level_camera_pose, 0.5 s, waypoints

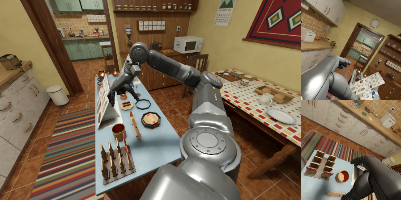R -116 316 407, 13 99 -2, -99 13 -10, 96, tips 15 -12 123, 24 105 124, 6 106 125, -10 40 66, -21 39 60. L -420 160 195, 37 28 89, 86 26 -44, 96, tips 15 12 123, 21 -106 124, 4 -106 125, -13 -107 122, -28 -104 102. Base. Head -55 37. Camera 687, 0 60 80, 100 0 0
R471579352513599498401513490096t500500500i500500500m500500500r500500500l500500500 L395540299537528589586526456096t500500500i500500500m500500500r500500500l500500500 B500500500 E500500

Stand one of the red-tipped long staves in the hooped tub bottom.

R468588344513597521441525423096
